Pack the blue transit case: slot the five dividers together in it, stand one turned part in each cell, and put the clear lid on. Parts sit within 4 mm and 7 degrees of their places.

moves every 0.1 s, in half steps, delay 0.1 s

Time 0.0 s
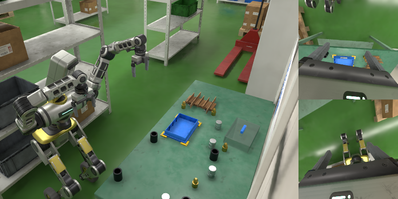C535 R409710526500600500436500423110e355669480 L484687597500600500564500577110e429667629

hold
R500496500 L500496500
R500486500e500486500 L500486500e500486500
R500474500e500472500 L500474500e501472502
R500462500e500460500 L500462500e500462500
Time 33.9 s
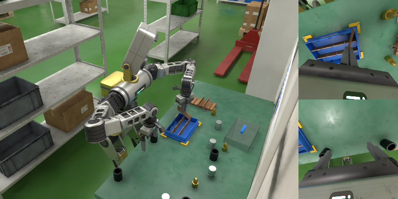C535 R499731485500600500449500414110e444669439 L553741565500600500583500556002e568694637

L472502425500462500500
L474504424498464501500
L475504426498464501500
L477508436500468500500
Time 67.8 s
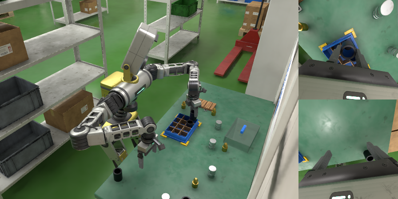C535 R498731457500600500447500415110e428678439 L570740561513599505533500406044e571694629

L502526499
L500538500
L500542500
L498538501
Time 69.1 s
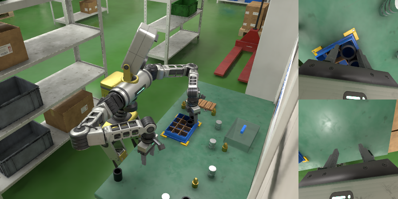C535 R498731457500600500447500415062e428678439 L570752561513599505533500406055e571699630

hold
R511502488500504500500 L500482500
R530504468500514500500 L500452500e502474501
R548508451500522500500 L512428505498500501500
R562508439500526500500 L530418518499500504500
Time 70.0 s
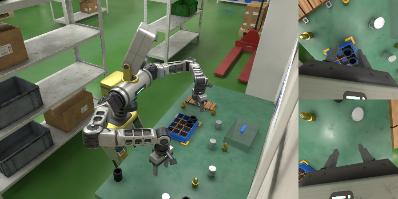C535 R514733440499600501427500432062e443675437 L581733567509600503533500406055e569691636

R573514429498530499500 L593494557498500507500
R573514427499532498500 L593498557497500505500
R566518433500530500500 L588500554499500504500
R560522439500528500500 L580502548499500504500e503494497
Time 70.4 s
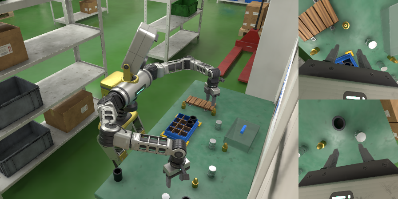C535 R528736427500600500415500448062e460674439 L598730578504600501533500406055e566691641

R549526453499522498500 L570502540499500504500e506494492
R534530465498516499500 L557500532499500502500e505496488
R521532479498510499500 L535500521e504498491
R510528491 L515500510
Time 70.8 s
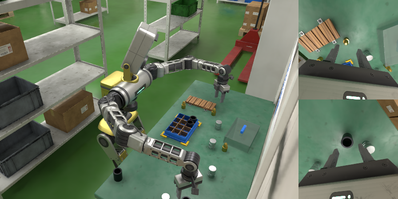C535 R541742414500600500406500466062e475679443 L616731588500600500533500406055e567690640

R501518498500500500500
R500508500 L500498500
R500502500
hold
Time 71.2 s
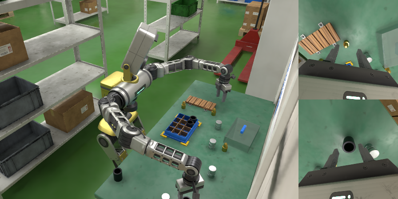C535 R542746413500600500406500467062e478682444 L618731590500600500533500406055e567690640

hold
R498512501
R496526501
R496538501
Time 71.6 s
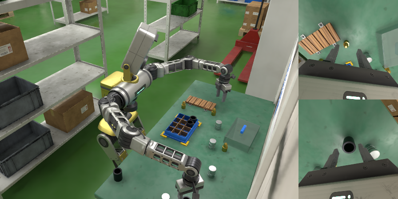C535 R542748413500600500406500467062e477682444 L618731590500600500533500406055e567690640

R498538501
R500524500
hold
hold
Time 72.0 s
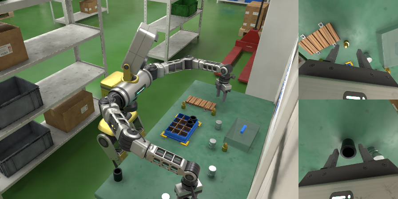C535 R541754413500600500406500467062e477685444 L618731590500600500533500406055e567690640

hold
R500500500500500500460
R500500500500500500460
R500500500500500500460
R500500500500500500490
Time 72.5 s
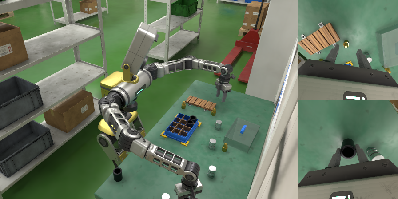C535 R541754413500600500406500467044e477685444 L618731590500600500533500406055e567690640

R501484502500500500490
R502454506500500500490
R505430524499502498500
R506422550500504500500
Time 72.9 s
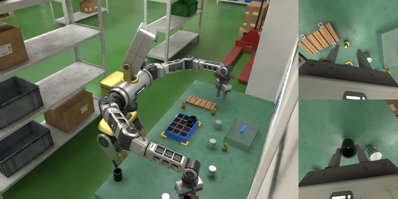C535 R541748414500600500406500467044e477683443 L618731589500600500533500406055e567690640

R509434574500504500500e484452501
R513454590500504500500e488458503
R514476600500504500500e495474504
R513488604500504500500e502480506
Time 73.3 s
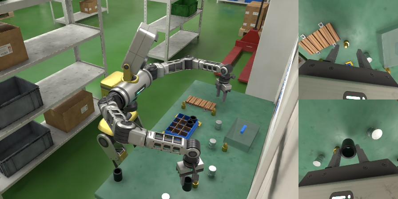C535 R543736431500600500405500470044e473674443 L618731590500600500533500406055e567689640

R514494606502504499500e511482509
R516496606502504499500e518482513
R514498606500504500500
R514498606500504500500
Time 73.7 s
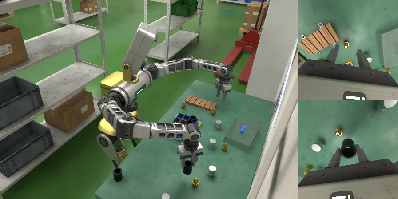C535 R546735454500600500404500473044e475670445 L618731590500600500533500406055e567690640

R516498606502504499500
R516498606502504499500
R514498606500504500500e543484534
R514498606500504500500e546482539
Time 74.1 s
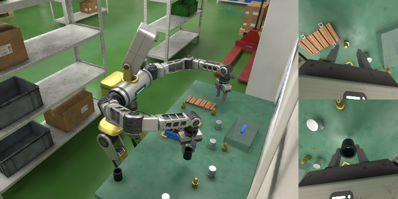C535 R549735474500600500403500476044e482668450 L618731590500600500533500406055e567690640

R514498606500504500500e548486543
R513498604500504500500e549490546
R516498606502504499500e550490552
R516496606502504499500
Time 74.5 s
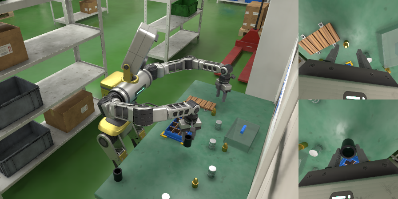C535 R552735499500600500402500479044e492665459 L618731590500600500533500406055e567690640

R513498604500504500500
R513500604500504500500
R514502600
R512502592502502499500
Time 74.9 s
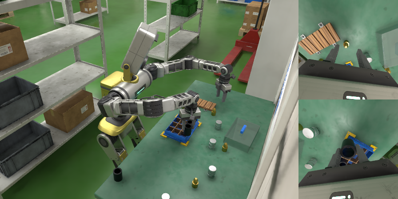C535 R555736522500600500402500482044e503663473 L618731590500600500533500406055e567689640

R509506576502504499500
R508512558
R507518538
R502520516
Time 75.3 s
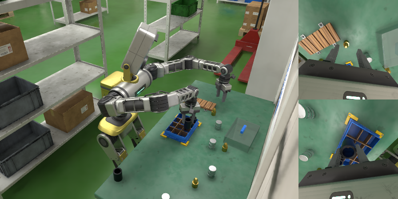C535 R557737536500600500401500484044e510665484 L618731590500600500533500406055e567689640

R499518502
hold
hold
hold
